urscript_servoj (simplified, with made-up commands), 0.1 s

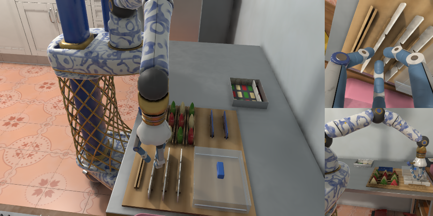R joints 54 63 -27 68 30 56 -86, 274 -550 75, 1 0 -100, 100 1 1, 19, tips 0 -18 146, 15 9 147, -15 9 146. Torso joints 578. Base. Camera 354 -1044 629, -10 80 -60, 99 13 2
servoj([0.9485, 1.1017, -0.4744, 1.1783, 0.5205, 0.9704, -1.5014])
rq_move(221)
set_thumb([0.000, -0.018, 0.146])
set_index([0.015, 0.009, 0.147])
set_middle([-0.015, 0.009, 0.146])
set_torso([0.578])
set_base([0.000, 0.000, 0.0000])

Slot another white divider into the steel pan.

servoj([0.9483, 1.1073, -0.4718, 1.1823, 0.5224, 0.9556, -1.5026])
set_thumb([0.000, -0.017, 0.146])
set_base([0.000, 0.000, -0.0001])
